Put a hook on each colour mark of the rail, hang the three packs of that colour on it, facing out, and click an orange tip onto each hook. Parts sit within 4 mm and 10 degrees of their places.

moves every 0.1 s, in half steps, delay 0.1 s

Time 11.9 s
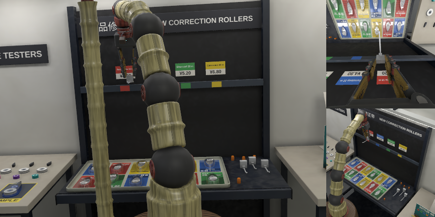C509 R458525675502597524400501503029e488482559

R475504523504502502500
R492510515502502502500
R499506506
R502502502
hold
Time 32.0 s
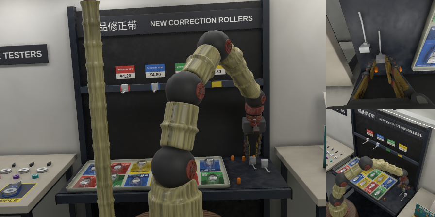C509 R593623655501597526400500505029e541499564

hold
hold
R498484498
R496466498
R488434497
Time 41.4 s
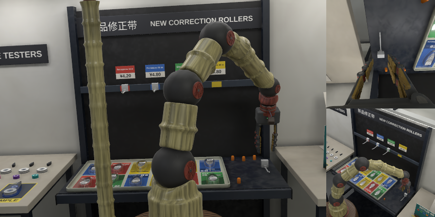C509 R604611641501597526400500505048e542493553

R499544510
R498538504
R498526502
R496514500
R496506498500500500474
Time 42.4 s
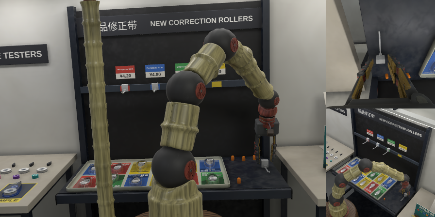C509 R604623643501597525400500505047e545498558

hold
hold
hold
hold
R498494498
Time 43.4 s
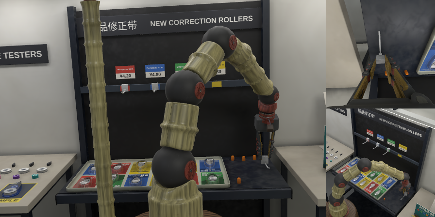C509 R603616643501597526400500505029e543495556

R460374511500496502500
R453368520
R449370524500498502500
R444374529500498502500
R442376531
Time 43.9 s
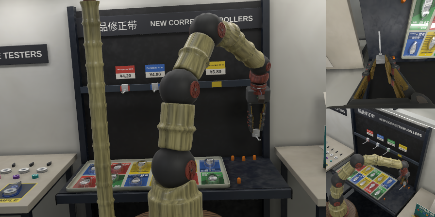C509 R593586647500596527400499504029e533485548

R439376533
R437376535
R437378536
R437382538
R436384542
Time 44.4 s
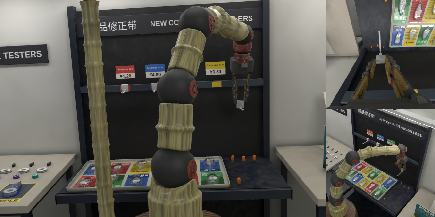C509 R578555656500597526400499503029e525481546

R436388544500500500500
R438400545
R444416545500502500500
R454442545
R464466544500502498500
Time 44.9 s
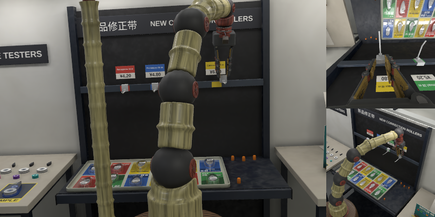C509 R563528667500597526400499504029e522482554

R479490538
R491504527502502500500
R498510514
R500508504
R500500500
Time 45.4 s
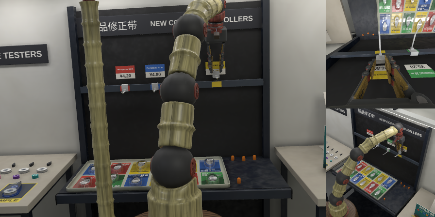C509 R558526676501597526400500505029e522485562

hold
hold
R500498498
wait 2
R500498496
hold
R500498496
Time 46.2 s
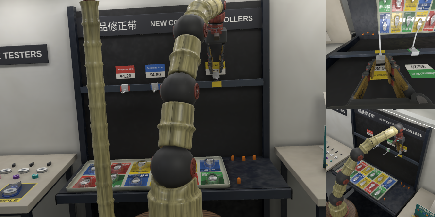C509 R558527676501597526400500505029e522485562

hold
hold
R500502496
R500510496
R500514496
R500514498
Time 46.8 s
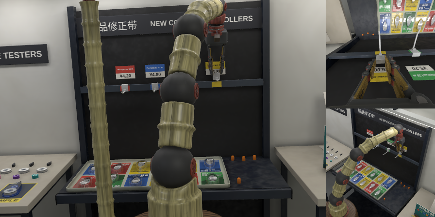C509 R558528676501597526400500505029e522485561

R500516498
R500520496
R499520496
R499518496
R498514498
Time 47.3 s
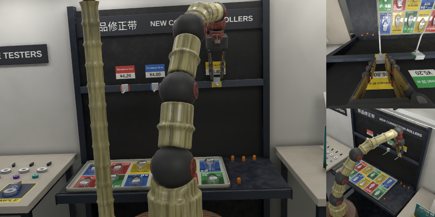C509 R558534676501596526400500505029e521484560

R500508498498500500513
hold
hold
hold
R499498496
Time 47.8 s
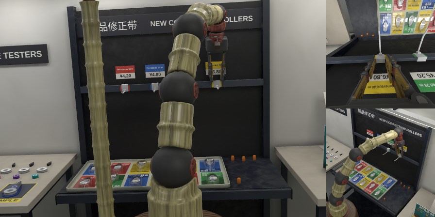C509 R558536676501597526400500505037e521485560

hold
R499496496500500500519
R499482492
R498470484
R497468459
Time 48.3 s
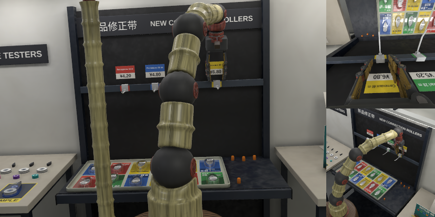C509 R558534675501597525400500505057e521484560

R494478435
R490494418
R488512418500502500500
R489528430500512502500
R489538442499524506500
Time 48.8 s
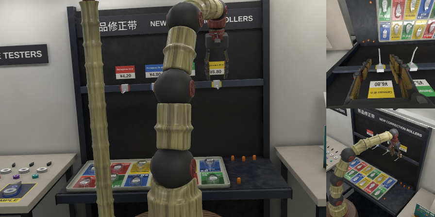C509 R556533658502597526400500507061e517478545

R489548446499542512500
R489558444498558518500
R489568446498570520500
R488574452500576520500
R487578458500578520500
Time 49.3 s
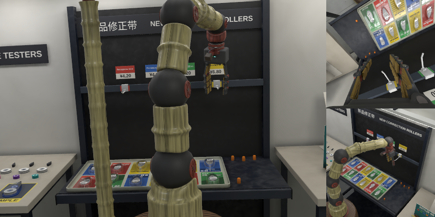C509 R553548645501597525415488551061e512474532

R489576462498580520500
R490576468498580520500
R489578472500580520500
R491580475500580520500
R491580477500578518500
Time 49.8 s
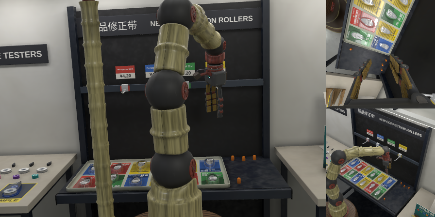C509 R550569637501597523472478593061e510475527

R492576483500576516500
R492572487500570516500
R495560491498560514500
R497546496499550512500
R498530500499538508500
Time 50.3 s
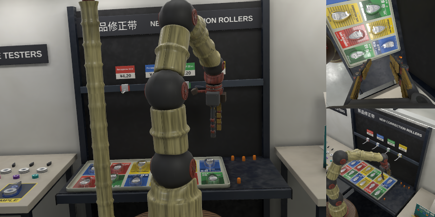C509 R549588634502598521533480592061e511477530

R498520500501526504500
R498510502502512502500
R500504502
R500500502500500500500
hold
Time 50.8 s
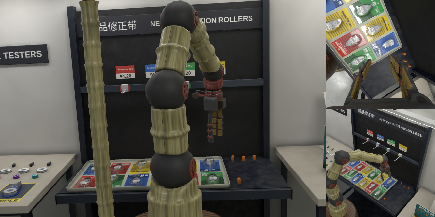C509 R548593635502598521548481585061e512478532

hold
hold
B500502500
B498507500
B496514500
B493522500
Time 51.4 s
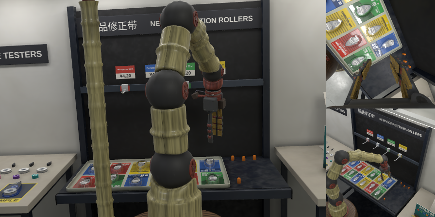C509 R548593635501598520548481585061e511478533

B491530500
R496496498 B488537500
B487543500
B485549500
B484554500
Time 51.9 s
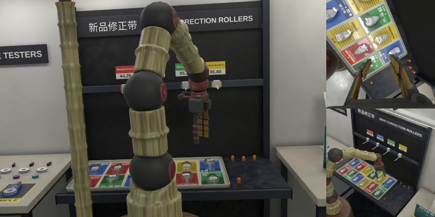C509 R531593632502598520548481586061e494478530

B483558500
B482561500
B481563500
B480564500
B481564500
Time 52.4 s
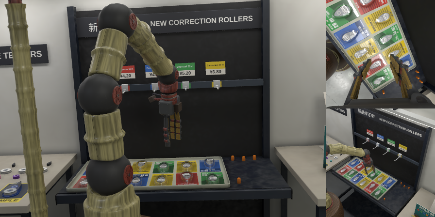C509 R500593627502598520548481585061e464478525

B481564499
B482562499
B482558500
B483554500
B485549500
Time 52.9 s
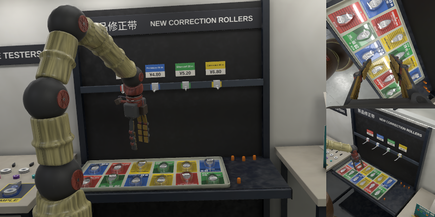C509 R467593622502598520549481585061e431478520

B487544500
B489537500
B491530500
B493523500
B495516500
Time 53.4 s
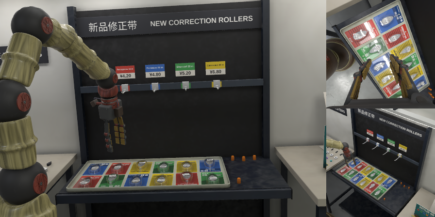C509 R445593619502598520548481585061e409478517

hold
hold
hold
hold
hold
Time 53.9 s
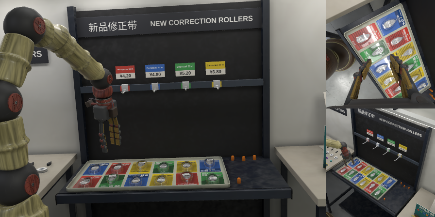C509 R441593618502598520549481585061e405478516

hold
hold
hold
R500498502500512502500
R501502510501526506500
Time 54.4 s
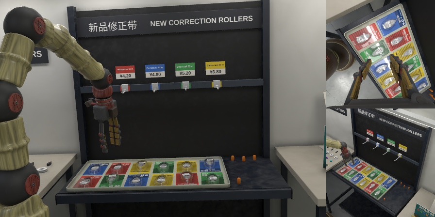C509 R441593618502598520549481585061e405478516

R501508526501546510500
R501514540502562514500
R500520552502576516500
R499526560502582516500
R499530570502582516500
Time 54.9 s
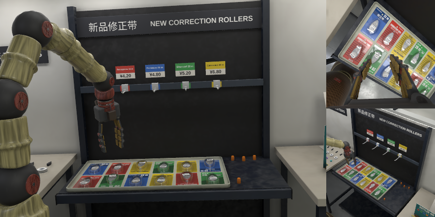C509 R441597628501598520586489550061e407480524

R501536577504578517500
R503544575504566515500
R502546569503550510500
R502540551503530506500
R502532531502514502500
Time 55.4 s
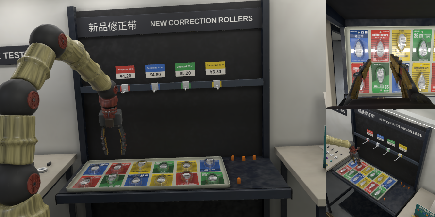C509 R441608647501598520600500495061e412488543

R501520512
R499510506
R500502502
hold
hold
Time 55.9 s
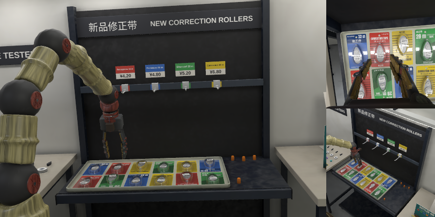C509 R441612650502598520600500491061e413492548

hold
R500514502
R499534508
R499552510
R499552510
R500544504
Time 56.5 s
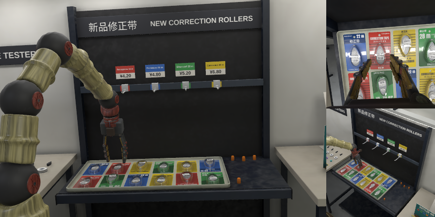C509 R441619651502598520600500492061e414495552

R500530502
R500516500
R500510500502500500482
hold
hold
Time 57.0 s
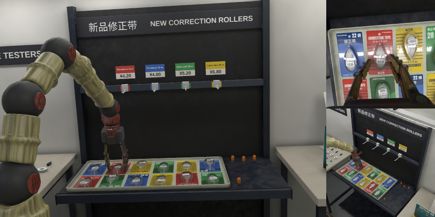C509 R441627653501598520600500492061e415498555

hold
hold
hold
hold
hold
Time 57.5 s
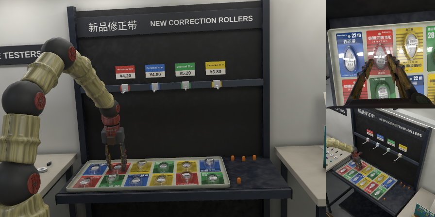C509 R441627652501598521600500492048e415498555

R500494498
R500480498500498500500
R500464498498498504500
R499448494494492515500
R499442492488486533500
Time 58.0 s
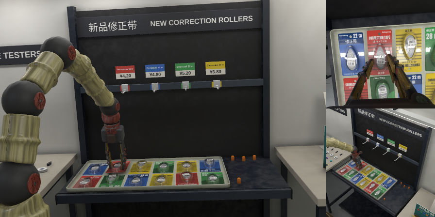C509 R441624652501598520600501492045e415497554

R503438488490478551500
R504440486496474566500
R506446483511472574500
R506450483527476576500
R506456481541486572500
